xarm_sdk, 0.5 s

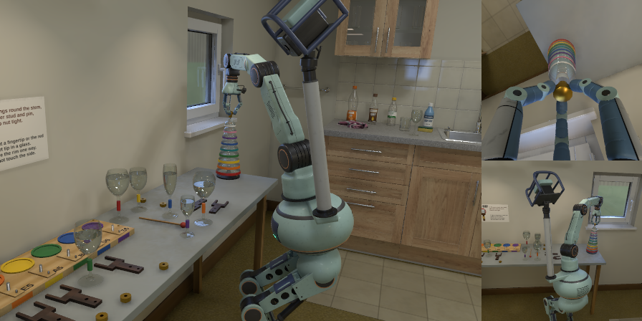R 229 -486 343, 0 1 -100, 98 21 0, 26, tips 0 -19 147, 19 11 147, -18 10 148. Base. Camera 244 1582 611, -4 -97 -24, -100 3 4
arm.set_servo_cartesian([228.8, -486.2, 343.1, 179.8, -0.4, 102.3])
arm.set_gripper_position(154)
arm.move_thumb(0.0, -19.5, 147.0)
arm.move_index(19.4, 10.7, 147.5)
arm.move_middle(-18.1, 10.5, 147.6)
base.move(0.0, 0.0, 0.0)

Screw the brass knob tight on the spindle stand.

arm.set_servo_cartesian([229.1, -486.4, 342.6, 180.0, -0.6, 72.7])
arm.set_gripper_position(54)
arm.move_thumb(0.0, -8.8, 140.5)
arm.move_index(1.9, 1.7, 136.6)
arm.move_middle(-1.6, 0.5, 136.4)
